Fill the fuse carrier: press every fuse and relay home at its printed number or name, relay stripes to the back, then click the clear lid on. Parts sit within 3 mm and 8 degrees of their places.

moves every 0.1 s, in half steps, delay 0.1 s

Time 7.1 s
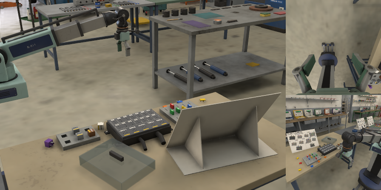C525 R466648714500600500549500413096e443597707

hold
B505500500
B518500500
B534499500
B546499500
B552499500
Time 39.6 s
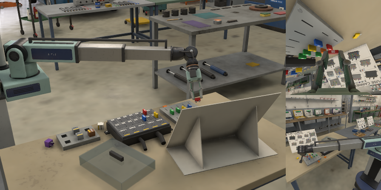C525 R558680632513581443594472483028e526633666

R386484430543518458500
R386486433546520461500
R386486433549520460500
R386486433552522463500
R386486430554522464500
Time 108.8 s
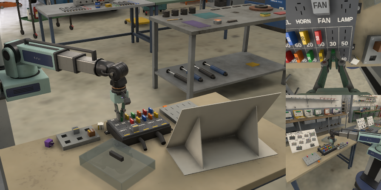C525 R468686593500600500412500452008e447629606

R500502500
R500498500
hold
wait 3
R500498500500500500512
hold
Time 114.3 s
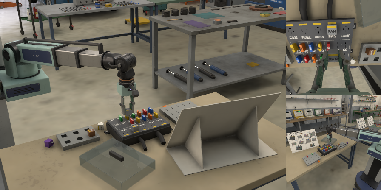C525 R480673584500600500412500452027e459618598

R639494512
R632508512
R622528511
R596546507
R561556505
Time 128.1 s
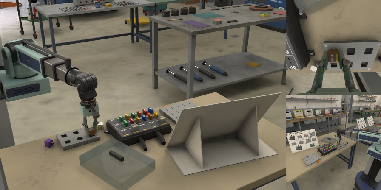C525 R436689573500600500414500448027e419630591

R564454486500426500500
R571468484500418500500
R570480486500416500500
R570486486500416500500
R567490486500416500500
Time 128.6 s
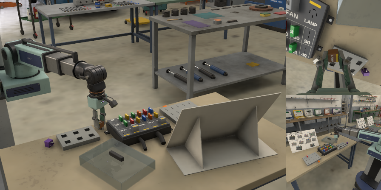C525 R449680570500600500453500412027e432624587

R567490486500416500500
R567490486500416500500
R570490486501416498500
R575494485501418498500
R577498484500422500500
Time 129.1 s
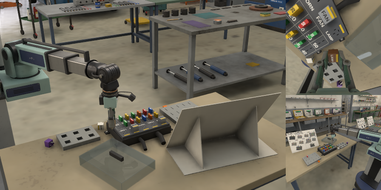C525 R464678567500600500512500401027e446623583

R564510486498438499500
R547520490498456499500
R525520495498476499500
hold
R503504500500496500500
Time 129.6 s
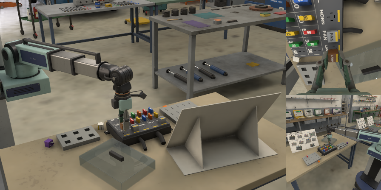C525 R475681565500600500547500412027e455625581

hold
hold
hold
R500510500
R500520500
R500526500
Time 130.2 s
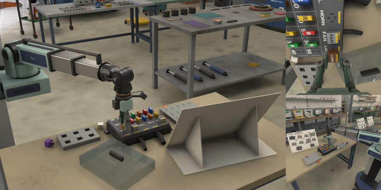C525 R475681565500600500548500412027e455625581

R500526500
R500526500
R500530500
R500528500
R500520500
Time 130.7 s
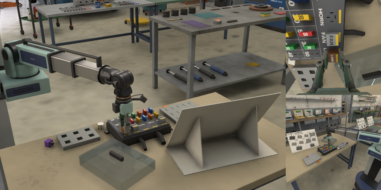C525 R475685565500600500548499412027e455629581

R500508500
R500500500
R500498500
hold
hold
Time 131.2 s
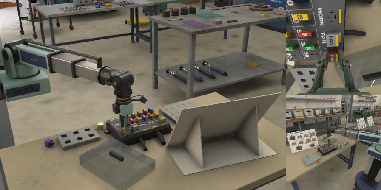C525 R475686565500600500548500412027e455629581

hold
hold
R500496500
hold
hold
R500496500500500500512
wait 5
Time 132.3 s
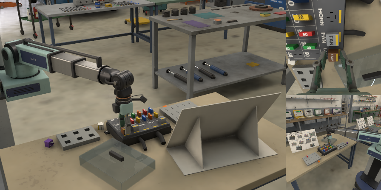C525 R475685565500600500548500412039e455629581

R503486503500502500500
R509458508500508500500
R530440520500518500500
R560436540500528500500
R590452558500538500495
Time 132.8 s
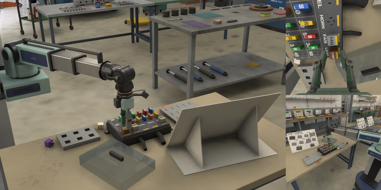C525 R477679567500600500542500409039e457624582

R608472570502548501500
R616492577502554501490
R620502578500560500500
R620506581500564500495
R620506581501566498500
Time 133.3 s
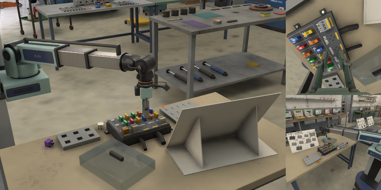C525 R500674582500600500507500400026e476619593

R622508579501568498500
R622508579501570498500
R620508578500570500500
R619506579500570500500
R619506579500568500497
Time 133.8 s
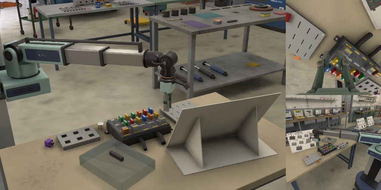C525 R525676598500600500459500409024e500620607

R620506581500566500500
R620512578501562498500
R619518577501556498500
R608538570501550498500
R590564560500542500500
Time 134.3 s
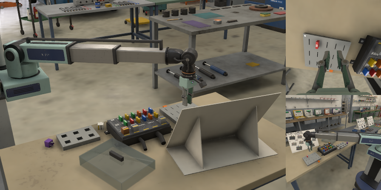C525 R552679616500600500421500439021e529623623

R563580543500532500500
R535580524500520500500
R514558509
R502534501
hold
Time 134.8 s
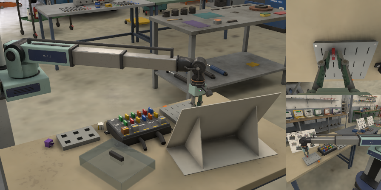C525 R561693622499600500413499452021e537635628

hold
hold
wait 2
R500500500498500499479
hold
hold
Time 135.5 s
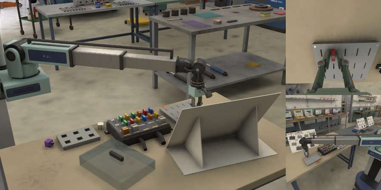C525 R560693622500600500413500451020e536636628

hold
hold
hold
R500494500
R498470499
R493440496
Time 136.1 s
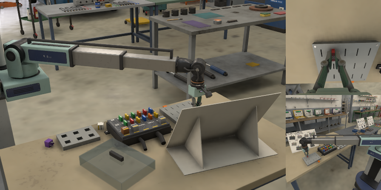C525 R560693622500600500413500451008e536635628

R466420484
R436416470
R406434457
R386452446502500501500
R376472442
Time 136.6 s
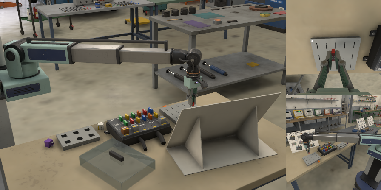C525 R552679617500600500413500451008e528623625

R373480440
R372486441
R370488440
R371488439
R371488439500502500500
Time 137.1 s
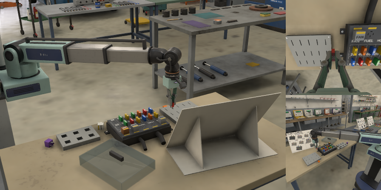C525 R526674605500600500413500451008e502619614

R371488439
R370488440
R370486440
R370488440
R370490440
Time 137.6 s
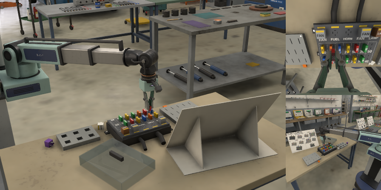C525 R496671591501600501412501452008e471616602

R373498440
R380516443
R394538449
R425552465
R456554481
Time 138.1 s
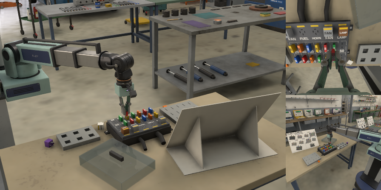C525 R471674579500600501412501452008e449620593

R482540493
R494522498
hold
hold
R500510500
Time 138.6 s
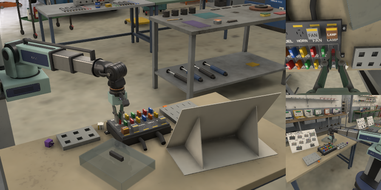C525 R467680578500600500412500452008e447625592

R500522500
R498530499
R500530500
R500528500
R500528500
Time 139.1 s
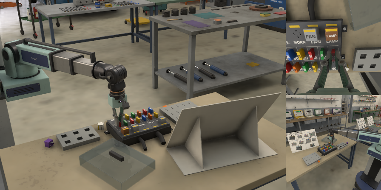C525 R467684577500600500412500452008e447628592

R500526500
R500518500
R500506500
R500498500
R500496500
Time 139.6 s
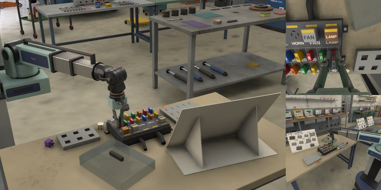C525 R467686577500600500412500452008e447629592

hold
hold
R500496500502500501512
hold
hold
R500500500500500500500
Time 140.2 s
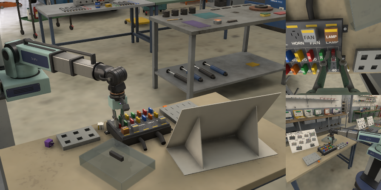C525 R467685577500600501412500452020e447629592

R500496500
R503472503
R508446509
R527430530
R546432554500502500508
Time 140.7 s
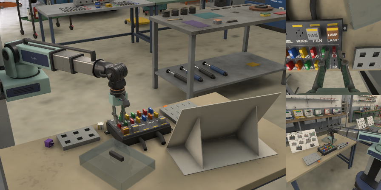C525 R468680578500600501412500452020e448625593

R566452580
R578478594500502500516
R584502602
R585518603500502500507
R587524605
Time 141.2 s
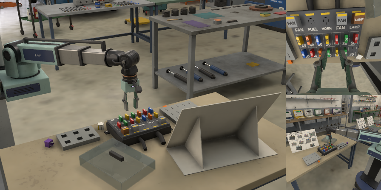C525 R484673598500600500412500453044e462619609

R585526603500502500503
R585528603
R587528602501502498500
R587530602
R585528603501502498500
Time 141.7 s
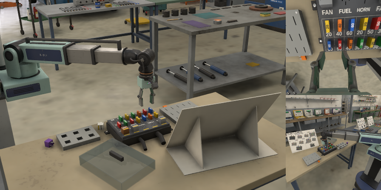C525 R502679619500600500411500455047e479624628

R585528603
R585528603500502500500
R585530601
R581534597
R563540577
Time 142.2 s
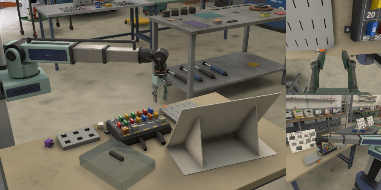C525 R520685641499600500410499456047e496629646

R543544555
R522534527
hold
hold
R500500500
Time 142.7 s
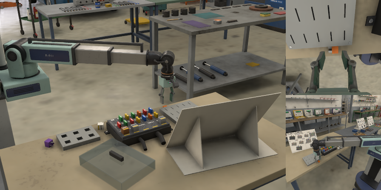C525 R525691648500600500410500456047e501634652

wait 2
R500520500
R500538500
R500548500
R500542500
R500526500
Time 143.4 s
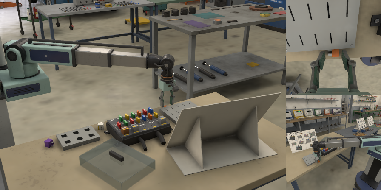C525 R525697648500600500410500456047e501638652

R500512500500500500460
R500504500500500500460
R500500500500500500460
R500500500
R500500500500500500467
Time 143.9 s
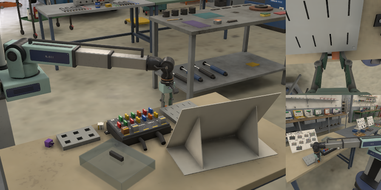C525 R525699648500600500410500456033e501641652

hold
R498496499500504500500
R490476494500516500500
R479456485500534500500
R458452470500558500500
R441460458500576500500
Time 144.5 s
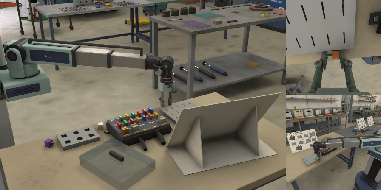C525 R523695646500600500406500466033e498636650

R430478449500588500500
R427490447500592500500
R426506445500594500500
R428520449500590500500
R444536461499572502500
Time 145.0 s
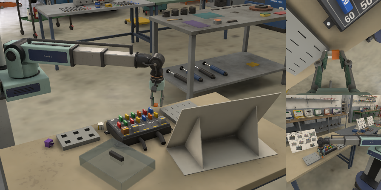C525 R511691637500600501402500522033e486634642

R464544475499552502500
R483540486499528502500
R494526495
R498512499
hold
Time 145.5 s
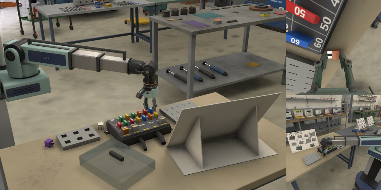C525 R503699631500600500417500555033e479640638

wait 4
R500502500
hold
hold
R500502500500500500514
hold
hold
hold
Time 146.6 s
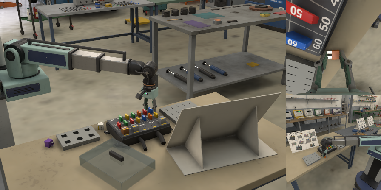C525 R503700631500600500417500555038e479641638

hold
hold
R500498500498498499500
R499488502497484495500
R496478502494464492500
R495474503489442488500
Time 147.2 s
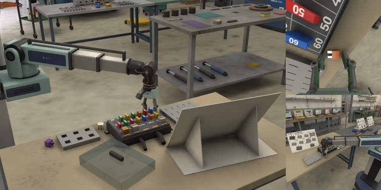C525 R503699631501600499414502551047e478641638

R495478503483426486500
R495482503479416485500
R495482503476412485500
R496482502475412487500
R496484502471414488495
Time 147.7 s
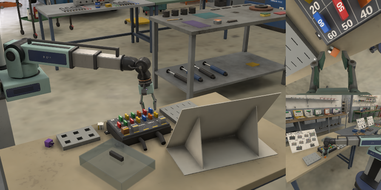C525 R502694632514599490401514498047e470637643

R497484503468414491500
R497484503465416492500
R497482503463416495500
R495484503461418496500
R495486503464430499500
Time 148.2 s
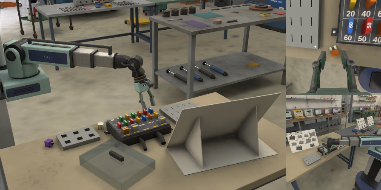C525 R501690632531593480426510433042e459636650

R495492503472444500500
R496496502482466500500
hold
hold
hold
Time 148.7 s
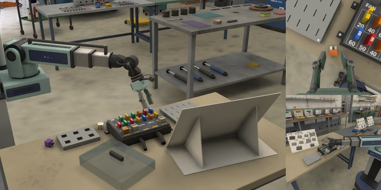C525 R500689633536590476445500416042e455637652

hold
R500516500490502484500
R499532502479502469500
R495544503471502457500
R493542505471502454500
R496534505479500466500
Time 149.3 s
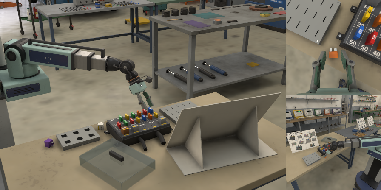C525 R500694633547582468444499417042e449644656

R496524505
R500514503
R499508502498500499460
R500502500500500500460
R500500500500500500460
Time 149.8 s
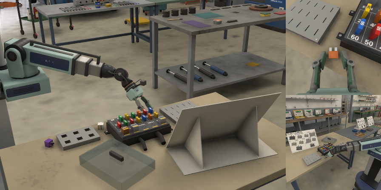C525 R499699633559571460444500417042e442653660

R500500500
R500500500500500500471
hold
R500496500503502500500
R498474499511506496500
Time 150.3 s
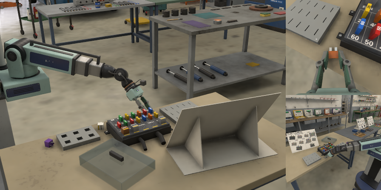C525 R499698633559571460444500417028e442653660

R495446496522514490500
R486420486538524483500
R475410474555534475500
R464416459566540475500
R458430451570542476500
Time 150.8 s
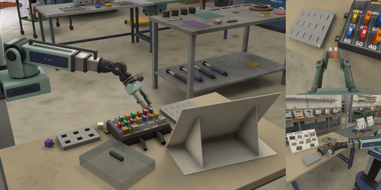C525 R498687631560573467436520426029e439643656

R453448447572544480500
R450462445572544483500
R448472443573546485500
R448480443573546488500
R450486442573546491500
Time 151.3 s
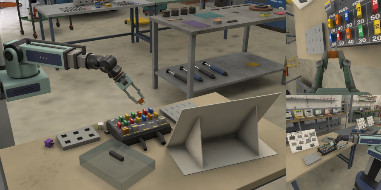C525 R487676619564576488424560476028e426632635

R450490442573546494500
R448494441574546499500
R447496442574546502500
R445496441574546505500
R444496439574546508500
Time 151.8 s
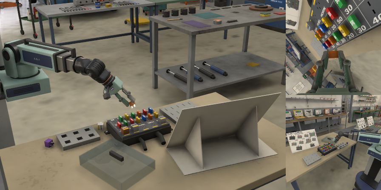C525 R476674607565576508427559536028e418631616

R440498434573546512500
R437500432574544515500
R436512427571542518500
R436522427565538519500
R450536445551530517500
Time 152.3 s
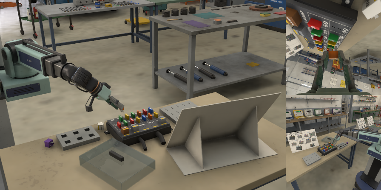C525 R463675593564573527443521580028e409634594

R469542466534520513500
R486534486518510507500
R495518493507504504500
hold
hold
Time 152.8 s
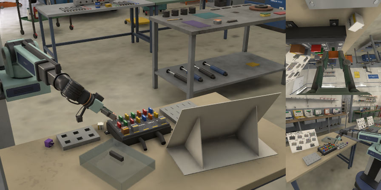C525 R458681587562571534452500588028e406639587

hold
R500510500
R500520500
R500528500
R500530500
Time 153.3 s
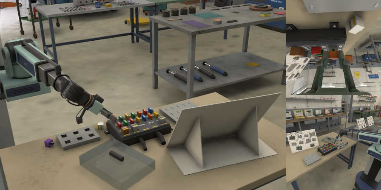C525 R457683587562571534452500588028e406641587

R500528500
R500530500
R500526500
hold
R500508500
